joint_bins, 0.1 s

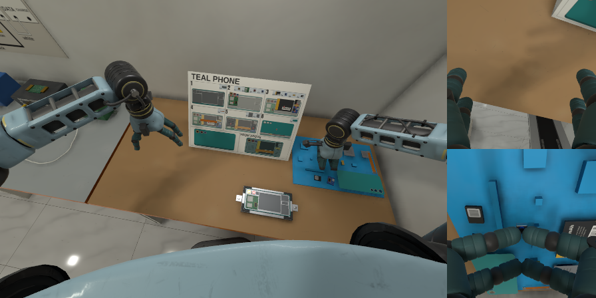R joints 72 73 -107 100 68 -67 53, 395 -428 48, -4 -21 -98, 96 -29 2, 0, tips 19 -8 109, 19 9 110, -19 7 108, -19 -7 108. L joints 70 44 -77 104 -104 93 -31, 462 159 189, 0 0 -100, 0 -100 0, 112, tips 19 66 131, 19 -66 131, -19 -66 131, -19 66 131. Torso joints 781. Base. Camera 121 -9 665, 51 -6 -86, -11 -99 0

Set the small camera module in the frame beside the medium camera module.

131 125 122 143 121 127 146 0 128 128 128 128 128 128 128 128 128 128 128 128 128 128 128 128 128 128 128 255 128 128 128 128 128 128 128 128 128 128 128 128 128 128 128 128
